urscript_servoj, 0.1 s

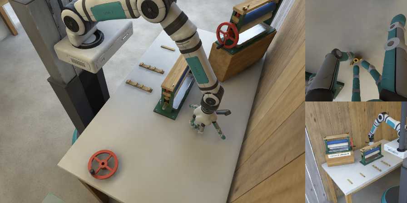R joints -2 61 86 0 33 118, 641 16 23, -1 0 -100, -44 -90 0, 30, tips 0 -23 146, 110 -36 132, 14 18 146, -13 19 146, -113 -36 129. Torso joints 790. Base. Camera 665 -555 928, -27 53 -80, 89 46 0
servoj([-0.0264, 1.0664, 1.4989, 0.0009, 0.5833, 2.0531])
rq_move(206)
set_thumb([0.000, -0.023, 0.146])
set_index([0.110, -0.036, 0.132])
set_middle([0.014, 0.018, 0.146])
set_ring([-0.013, 0.019, 0.146])
set_little([-0.113, -0.036, 0.129])
set_torso([0.790])
set_base([0.000, 0.000, 0.0000])

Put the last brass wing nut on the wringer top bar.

servoj([-0.0262, 1.0825, 1.4929, -0.0023, 0.5697, 2.0548])
rq_move(207)
set_index([0.113, -0.037, 0.128])
set_base([0.000, 0.000, -0.0003])
